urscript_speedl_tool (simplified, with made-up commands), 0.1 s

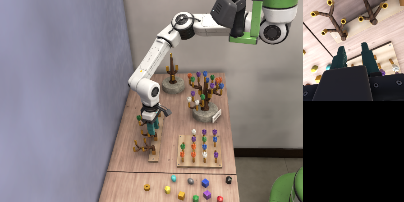R -88 1006 1124, 0 100 1, 41 0 91, 32. Base. Camera 1149, -6 60 80, 100 10 0

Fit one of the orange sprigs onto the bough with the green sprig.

speedl(in_tool([-0.223, -0.055, 0.059, -0.01, -0.04, 0.58]), a=5)
rq_move(169)
set_base([0.000, 0.000, 0.00])
